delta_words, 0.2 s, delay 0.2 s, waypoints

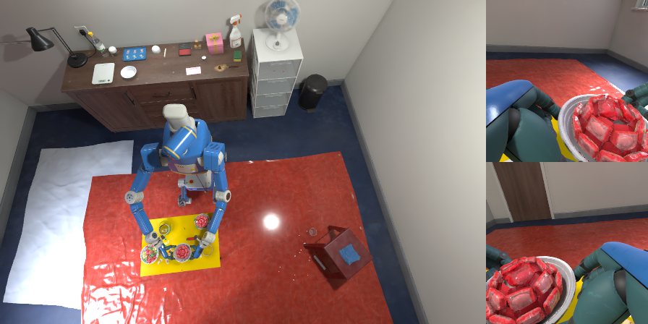R -498 1744 -77, 76 65 0, 0 0 -100, 36, tips 14 12 124, 15 83 126, 6 44 72. L -397 1744 -76, -76 65 0, 0 0 100, 35, tips 15 -12 124, 15 -81 125, 6 -44 73. Base. Camera 1821, 0 94 35, 100 0 0

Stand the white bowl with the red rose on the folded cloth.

R right 15 up 40 away 39 ccw 1 close 1t501501500i500499500m500500500 L right 15 up 39 away 38 tipaway 0 close 1t500499500i500500500m500500500 B500499500
